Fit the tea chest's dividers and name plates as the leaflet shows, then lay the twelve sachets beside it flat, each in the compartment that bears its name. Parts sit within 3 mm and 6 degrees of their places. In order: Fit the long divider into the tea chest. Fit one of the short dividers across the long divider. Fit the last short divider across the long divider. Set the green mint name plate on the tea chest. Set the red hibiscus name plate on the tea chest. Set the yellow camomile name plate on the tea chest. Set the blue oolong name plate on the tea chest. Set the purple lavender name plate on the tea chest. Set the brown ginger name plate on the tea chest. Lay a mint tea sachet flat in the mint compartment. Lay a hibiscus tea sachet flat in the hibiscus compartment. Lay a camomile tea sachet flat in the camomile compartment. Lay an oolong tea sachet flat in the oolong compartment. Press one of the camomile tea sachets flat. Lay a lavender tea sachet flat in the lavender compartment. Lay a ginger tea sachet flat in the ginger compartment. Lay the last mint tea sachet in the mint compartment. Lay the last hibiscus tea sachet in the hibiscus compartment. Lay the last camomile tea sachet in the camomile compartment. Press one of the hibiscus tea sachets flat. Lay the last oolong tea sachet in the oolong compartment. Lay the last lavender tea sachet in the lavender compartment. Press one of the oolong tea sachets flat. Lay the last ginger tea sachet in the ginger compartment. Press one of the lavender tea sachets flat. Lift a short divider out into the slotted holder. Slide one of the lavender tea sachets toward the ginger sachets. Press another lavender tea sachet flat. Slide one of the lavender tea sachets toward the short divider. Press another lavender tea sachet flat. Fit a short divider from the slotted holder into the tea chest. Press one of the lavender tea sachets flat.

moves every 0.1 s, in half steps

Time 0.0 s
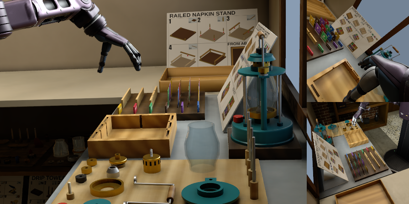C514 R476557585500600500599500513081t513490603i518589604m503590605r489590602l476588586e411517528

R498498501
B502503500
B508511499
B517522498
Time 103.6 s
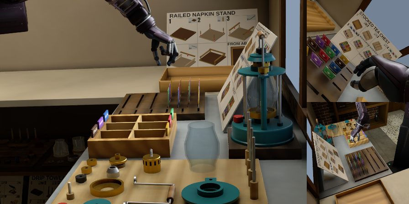C514 R508565639496600499600504499018t512524605i520554605m506555605r492533555l482533550e460496578

R513568572502514503500
R512566563502512503500
R509564554499510503500
R505556537501508502500
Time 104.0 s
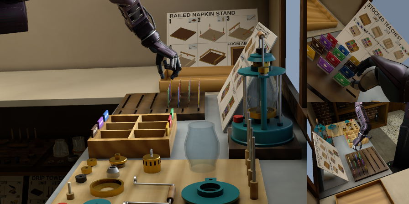C514 R510578651494600500599506491018t512524605i520554605m506555605r492533555l482533550e471498594

R502544522
R501524509
hold
R498500501
hold
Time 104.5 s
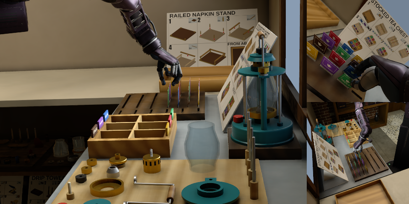C514 R510583652494600501599506490018t512524605i520554605m506555605r492533555l482533550e474501599

hold
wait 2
R497496499
hold
R497498499
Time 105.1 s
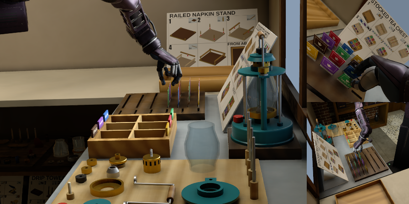C514 R510583652494600501599506490018t512524605i520554605m506555605r492533555l482533550e473501599

hold
hold
R497512502499502498500
R497526502t500506500i500495500m500495500
R495534503498500497500
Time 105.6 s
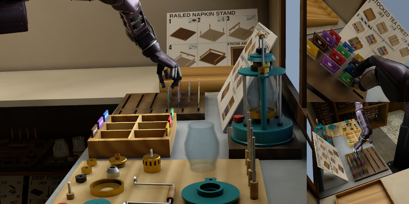C514 R510586652495600501599505489014t512527605i520552606m506553605r492533555l482533550e474502600

R497532502t500506500i500494500m500495500
R496520500t500506500i500494500m500495500
Rt500505500i500494500m500495500
R497500502t500506500i500494500m500495500
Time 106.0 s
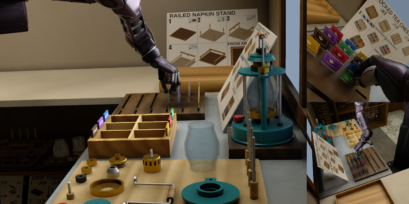C514 R510589652496600500599504490002t512532605i520546606m506547605r492533555l482533550e474505601

Rt500501500i500498500m499495500
Rt501505498i499497498m499499499
R498498501t501510496i499495497m499497498r500501498l500500498
R498484501t502512496i500497498m500499498r500500497l501500498e494504487
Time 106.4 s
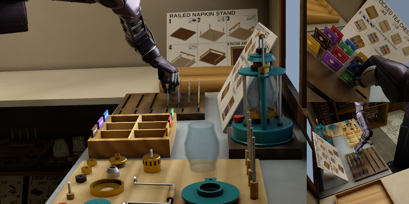C514 R510589652496600500599504490000t512532605i520543606m505545605r492534554l482533549e474505601

R498468497i500498498
R494456483t501510496r500500498l501501498
R486452464
R477458431499502503500t501510497i499498499m500497499r500500498l500500498
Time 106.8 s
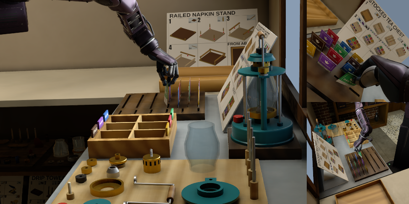C514 R508581648496600500599504490000t511533604i520543606m505547605r492534552l483534547e472503595

R470464405
R465472390500502504500r500500498l500500498
R464476385500500504500
R464480385500500504500
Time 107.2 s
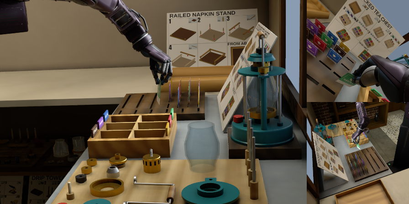C514 R503577630493600501599507489000t511533605i520543606m506546605r492534550l482533545e458501576

R465482387500502504500t503510497i500499499r500501499l500501499
R463484388500502504500
R467486393500502504500
R469494396e401508454
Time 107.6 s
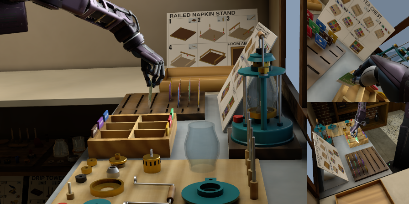C514 R496573606490600501599510488000t512533605i520543606m506546605r492535549l482534544e438502562

R473504406499500503500i499499499r500501499
R478516429499500503500
R485524455
R494520480
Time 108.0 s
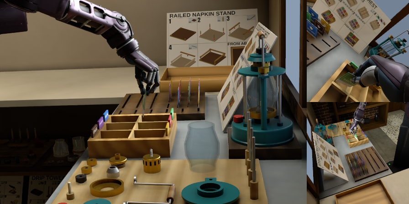C514 R492576593489599501599511488000t512533605i519543606m506546605r492535548l482534544e426502557

R500510496
hold
hold
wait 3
R500500504
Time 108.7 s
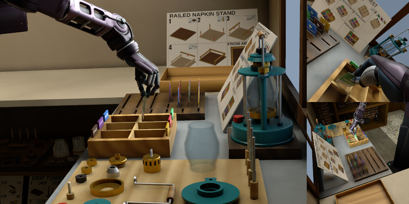C514 R492577593489599501599511488000t512533605i519543606m506546605r492535548l482534544e426502557

hold
hold
hold
R499498503497512499500
R499498503494524499500
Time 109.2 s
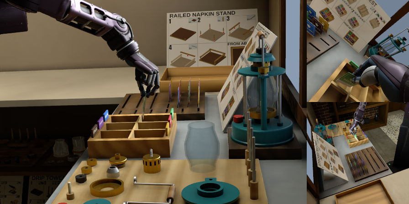C514 R492577593489599501598511483000t512533605i519543606m506546605r492535548l482534544e426502557

R499496506493532497500
R499498506493532497500
R498510504494520499500
R499526503497506499500
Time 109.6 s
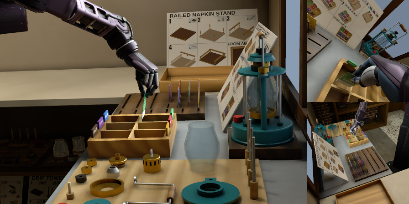C514 R492577594491600499594509467000t512533605i519543606m506546605r492535548l482534544e430503558

R498540501498496501500
R498546501500492500500e528492510
R497542502e529492512
R495534503500496500500
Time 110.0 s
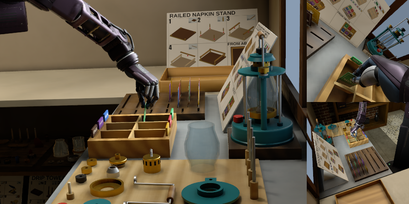C514 R492586593490600498595509470000t512533605i519543606m506546605r492535548l482534544e435501560

R498520504
hold
hold
hold
R499500503499498498500
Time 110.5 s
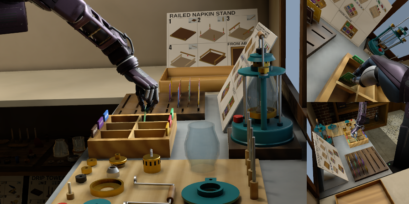C514 R492588594490600498595509471000t512533605i519543606m506546605r492535548l482534544e437501561

R499504503t504510497i500499499
R499504503
R499502503498498501500t503508498m499497499
Rt501502499i500499500m500499500
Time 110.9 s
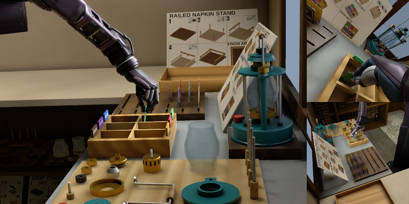C514 R492588594491600497596508472000t512533605i520543606m505546605r492535548l482534544e437501561

R501502502t500499500i500501500m500501500
Rt500497500i500505501m500503500
Rt500495500i499506501m500506500
Rt501490499i500515500m500509500r500499502l500499503
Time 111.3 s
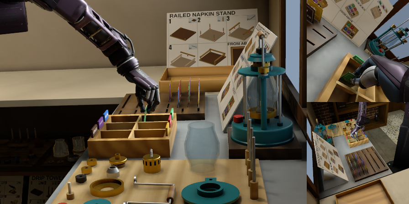C514 R492589594490600497596508472007t512528605i519545606m505550605r492535548l482534544e437502561

Rt501493499i500510499m500506500r500498503
Rt501496500i501508499m500503500r500499505
Ri501502499
Rt500501500r500500503l500500501
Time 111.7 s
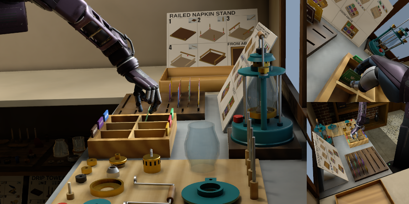C514 R492589594490600497596508472020t513523605i520555606m505555605r492534553l482533547e437502561

R499498503l500500501
R499496503r500500502l500500501
R501490502l501499503
R501474502
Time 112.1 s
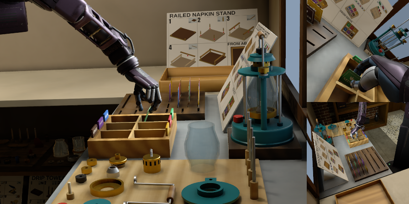C514 R492588594490600497596508472018t513524604i520555605m505555605r492534555l482533549e437501561

R504460509
R512456540502498499500
R524464575502496499500
R537476602502492499500
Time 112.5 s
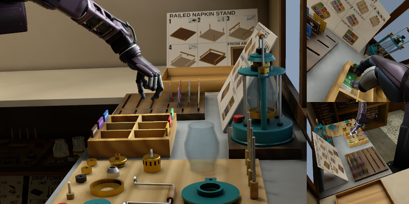C514 R495580602491600498596508474018t513524604i520555605m505555605r492534556l483532550e438501562

R543486615502492499500
R543494618502492499500
R541496619502492499500
R541498619501492497500
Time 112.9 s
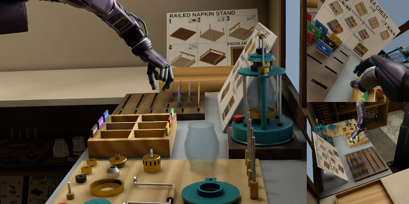C514 R502579621492600498597508479018t513524604i520555605m505555605r492534556l483532550e455502573

R544496619501492497500
R543498618502492499500
R541498619503492498500e564500592
R539498615503492498500
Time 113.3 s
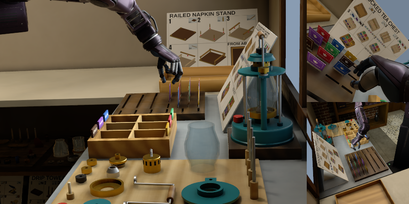C514 R511579646493600499599507484018t513524604i520555605m505555605r492534556l483532550e469504590

R538498611502492496500
R538502607502492499500
R534508597502494499500
R525514576502496499500
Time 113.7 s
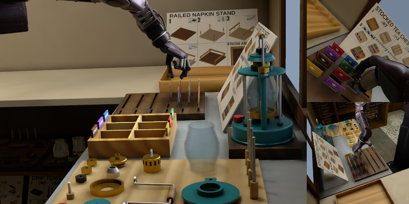C514 R519580666493600500599507489018t513524604i520555605m505555605r492534556l483532550e477505608

R516520551501496497500
R507514526
hold
hold
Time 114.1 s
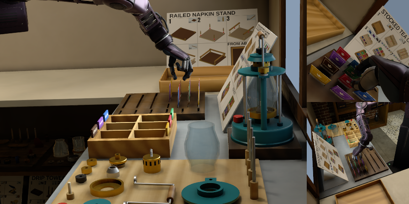C514 R521583671494600500599506490018t513524604i520555605m505555605r492534556l483532550e478508615

hold
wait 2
R496498498
hold
hold
